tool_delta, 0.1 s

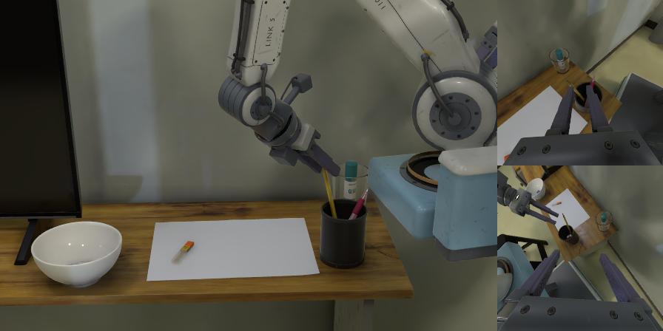R 349 345 1102, -57 82 5, 52 31 80, 80. L 126 464 1059, 54 67 51, 75 -11 -65, 24. Camera 1105, 0 40 92, 100 1 0

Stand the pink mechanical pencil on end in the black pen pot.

R500500500 L494515499495496512500
